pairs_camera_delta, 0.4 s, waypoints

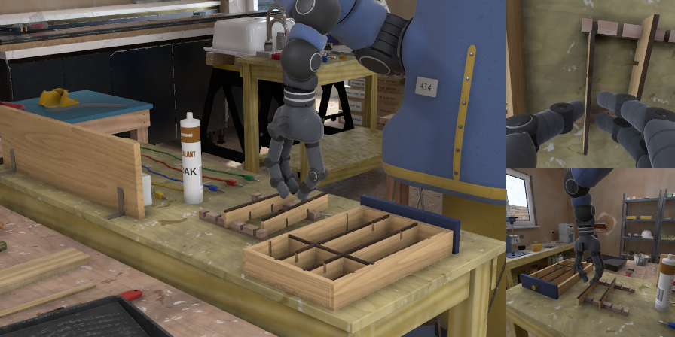R 85 40 1564, -2 93 37, -71 -27 65, 13, tips 0 -18 176, 15 17 178, -15 17 178. Camera 550, -2 -96 -28

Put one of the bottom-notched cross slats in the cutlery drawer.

position x=+1 y=+32 z=+10 rotation rx=+0.1 ry=+0.0 rz=-0.1 thumb thumb_x=+0 thumb_y=+1 thumb_z=+0 index index_x=+0 index_y=-1 index_z=+0 middle middle_x=+0 middle_y=+0 middle_z=+0
